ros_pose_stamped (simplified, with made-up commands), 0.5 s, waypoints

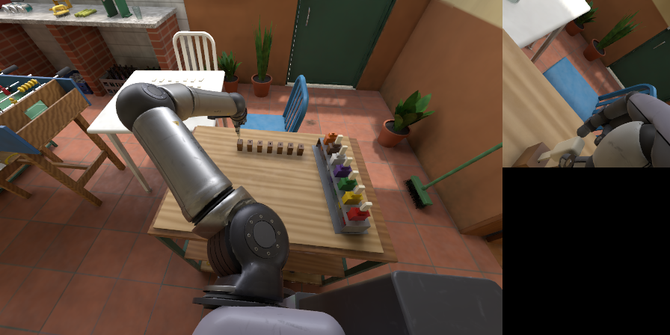R 161 -674 907, 0 0 -100, -3 -100 0, 13, tips 13 22 105, 13 58 105, 5 36 62, -8 33 55. Base. Head -85 52. Camera 57 -78 1418, 5 -61 -79, -100 -9 0
pose: {position: {x: 0.1613, y: -0.6739, z: 0.9069}, orientation: {x: -1.000, y: 0.013, z: 0.002, w: 0.001}}
gripper: {position: 0.0128}
thumb: {thumb_x: 0.0130, thumb_y: 0.0217, thumb_z: 0.1047}
index: {index_x: 0.0130, index_y: 0.0579, index_z: 0.1055}
middle: {middle_x: 0.0051, middle_y: 0.0362, middle_z: 0.0623}
ring: {ring_x: -0.0081, ring_y: 0.0335, ring_z: 0.0550}
base: {forward: 0.0000, left: 0.0000, turn_left: 0.000}
head: {pan: -1.484, tilt: 0.907}

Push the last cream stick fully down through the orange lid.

pose: {position: {x: 0.1616, y: -0.6737, z: 0.8990}, orientation: {x: -1.000, y: 0.013, z: 0.001, w: 0.001}}
gripper: {position: 0.0000}
thumb: {thumb_x: 0.0134, thumb_y: 0.0299, thumb_z: 0.1038}
index: {index_x: 0.0135, index_y: 0.0486, index_z: 0.1047}
middle: {middle_x: 0.0051, middle_y: 0.0363, middle_z: 0.0622}
ring: {ring_x: -0.0081, ring_y: 0.0336, ring_z: 0.0546}
